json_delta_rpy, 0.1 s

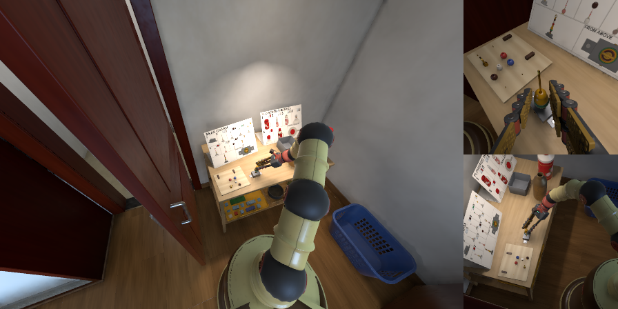R 597 -328 117, 49 51 -71, 72 -70 0, 30. Camera 50 151 1002, 61 -29 -74, -43 -90 0

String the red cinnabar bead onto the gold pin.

{"arm": {"grip": 0.25}}
